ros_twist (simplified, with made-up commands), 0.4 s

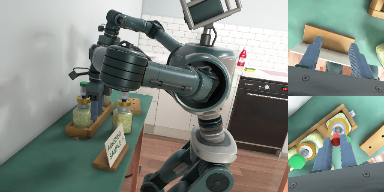R 468 -185 271, 19 -8 -98, -39 -92 0, 15. L 374 198 153, 0 0 -100, -1 -100 0, 47. Base. Camera 145 936 485, 9 -95 -31, -98 -13 11

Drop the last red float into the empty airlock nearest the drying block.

right_twist: {linear: {x: -0.001, y: -0.004, z: -0.002}, angular: {x: 0.00, y: 0.00, z: 0.00}}
right_gripper: {position: 0.010}
left_twist: {linear: {x: 0.000, y: 0.000, z: 0.000}, angular: {x: 0.00, y: 0.00, z: 0.00}}
left_gripper: {position: 0.047}
cmd_vel: {linear: {x: 0.000, y: 0.000}, angular: {z: 0.000}}
